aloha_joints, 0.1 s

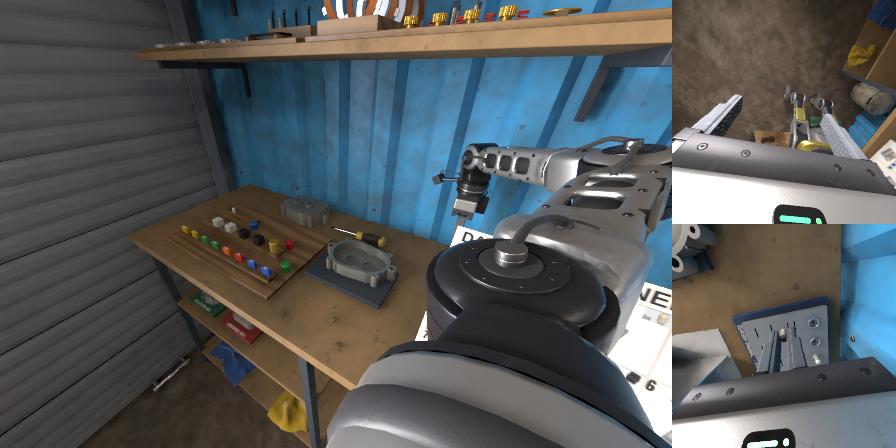R joints 77 116 -94 67 -79 79 -50, 103 -729 128, 0 0 -100, -1 -100 0, 11. L joints -9 127 29 113 130 -90 35, 338 300 355, 0 0 -100, 0 -100 0, 110. Torso joints 463. Base. Head -58 32. Camera 86 -76 508, 45 -72 -53, -85 -53 0
[-0.149, 2.218, 0.505, 1.965, 2.274, -1.573, 0.614, 1.00, 1.351, 2.027, -1.634, 1.165, -1.374, 1.373, -0.878, 0.10, 0.463, 0.000, 0.000, 0.000, -1.013, 0.559]

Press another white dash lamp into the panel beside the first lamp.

[-0.144, 2.216, 0.505, 1.969, 2.274, -1.575, 0.616, 1.00, 1.354, 2.027, -1.643, 1.143, -1.367, 1.371, -0.901, 0.00, 0.463, 0.001, 0.000, 0.000, -1.011, 0.559]
